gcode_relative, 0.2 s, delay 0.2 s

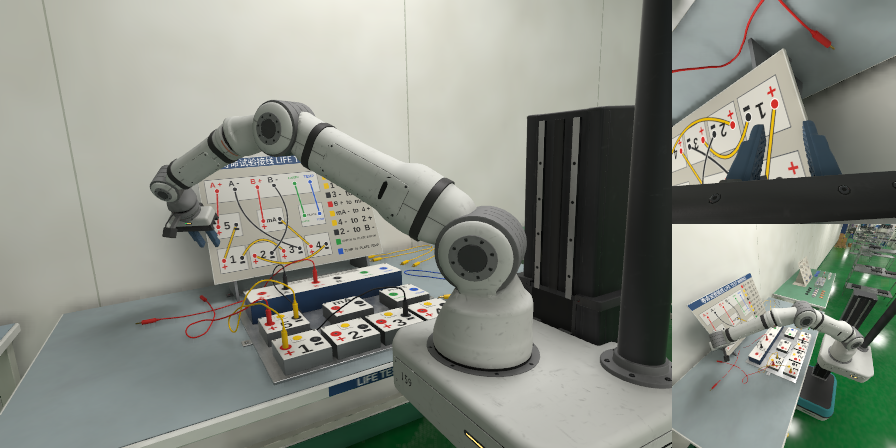R 391 -686 190, -36 -50 -79, 82 -57 -1, 35. Base. Camera 478 441 421, -38 -91 -19, -91 40 -7

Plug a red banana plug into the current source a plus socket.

G91 G1 X15.2 Y-21.7 Z-38.3 A-5.0 B2.5 C2.4 S34.6
